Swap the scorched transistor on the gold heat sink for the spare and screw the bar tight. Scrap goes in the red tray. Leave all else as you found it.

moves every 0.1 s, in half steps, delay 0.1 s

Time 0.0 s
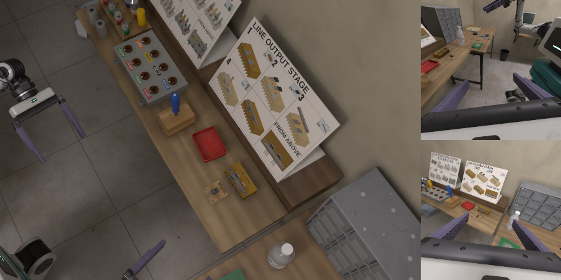C566 R494779296554548569579501438128e459808205 L403812381553548430430478432128e306818406

hold
R500496500 L500496500
R500484500e500484500 L500484500e500484500
R500468500e501470502 L500468500e500468500
R500456500e499456498 L500456500e500458500
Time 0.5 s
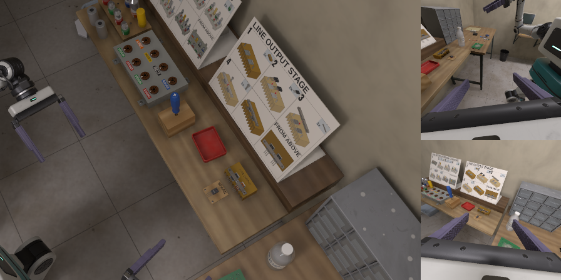C566 R494776296554548569579501438128e459806205 L403810381553548430430478432128e306817406

R500450500e497442493 L500450500e503454501
R500450500e498446494 L500450500e503454501
R500454500e499454498 L500454500e500456500
R500458500e500458500 L500458500e500458500
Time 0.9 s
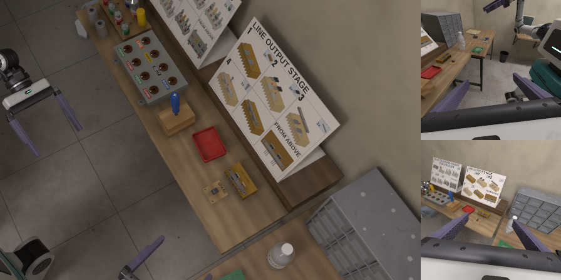C566 R494765296554548569579501438128e459795204 L403799381553548430430478432128e307807406

R500462500e501464502 L500462500e500460500
R500460500e501462502 L500462500e500460500
R500460500e501460502 L500460500e500460500
R500462500e501466504 L500462500e500462500
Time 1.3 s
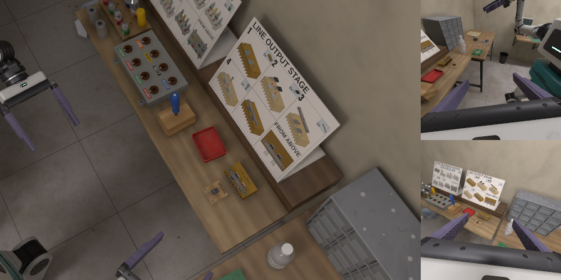C566 R494756296554548569579501438128e459786204 L403790381553548430430478432128e307798406

R500474500e504480509 L500474500e495466498
R500488500e504496509 L500488500
Re501502504
hold
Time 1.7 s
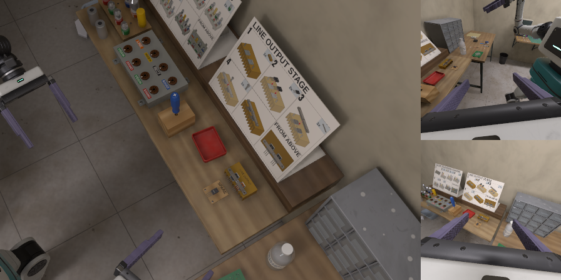C566 R494752296554547569579501438128e459781206 L403785381553548430430478432128e306791406

R500498500
hold
hold
B505500495
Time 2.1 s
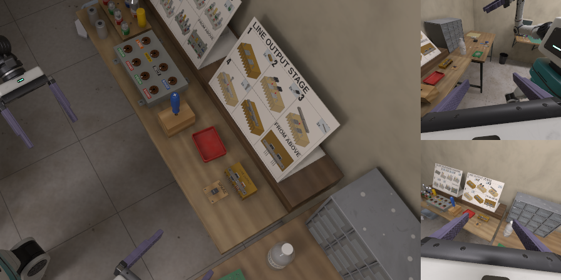C566 R494752296554548569579501438128e459781206 L403785381553548430430478432128e306791406

B515500486
B528499475
L505504502 B539499465
R504502500 B548498456
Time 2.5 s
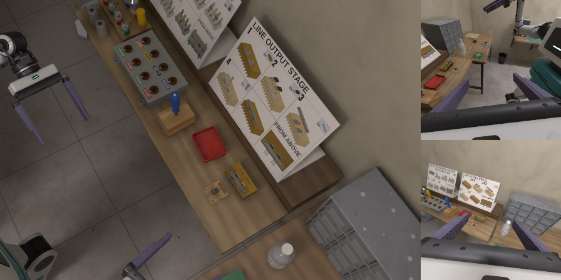C566 R500751293558547566575500434128e460781205 L414785384550548428427478435128e315791412

R502502499 B555498450
R501502497 L502500499 B560497445
B563497442
B563496441
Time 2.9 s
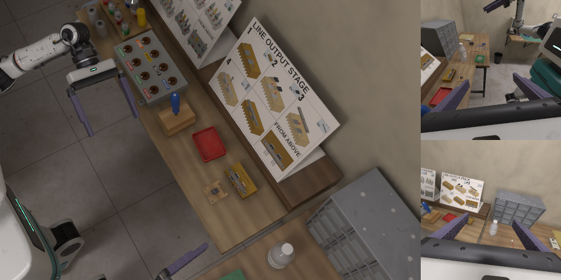C566 R519751284568547556564501423128e465781205 L448785388537548420418478448128e353791430

B562496443
B558497446
B552498451
B545498459
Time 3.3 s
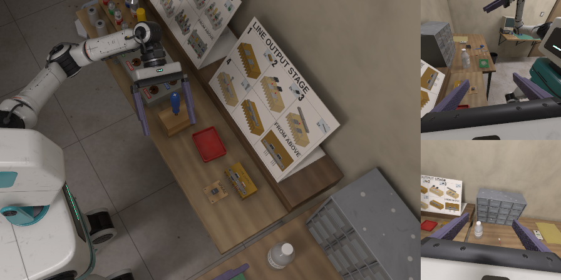C566 R538752272576548544549501413128e471781202 L486785386523548415410478463128e400791444

B535499468
R500500500 B524499477
B512500488
R496496501 L496498501
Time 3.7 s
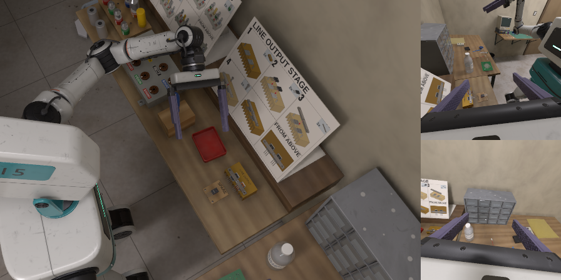C566 R546752264580548537541501409128e474781200 L505785382515548414407477472128e429791448

L496498501
R498498501
hold
hold
